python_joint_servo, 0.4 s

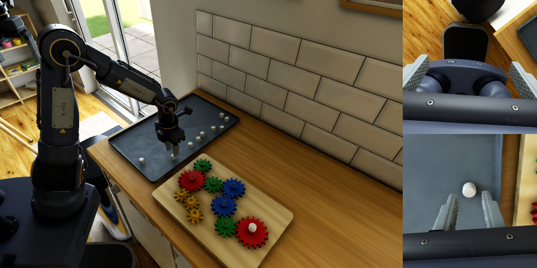R joints -11 18 -73 112 10 45 -19, 264 -493 960, 0 0 -100, -71 -71 0, 32. L joints -49 28 -3 59 -13 108 44, 378 -16 1286, 0 0 -100, 0 -100 0, 110. Torso joints 543. Base. Camera -381 -611 1627, 74 1 -67, -1 -100 -2
right.servo_j([-0.200, 0.321, -1.272, 1.951, 0.170, 0.792, -0.325])
right.gripper.move(0.032)
left.servo_j([-0.857, 0.484, -0.046, 1.031, -0.228, 1.880, 0.771])
left.gripper.move(0.110)
torso.move(0.543)
base.move(0.000, 0.000, 0.000)

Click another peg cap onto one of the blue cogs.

right.servo_j([-0.109, 0.360, -1.196, 1.971, 0.224, 0.735, -0.371])
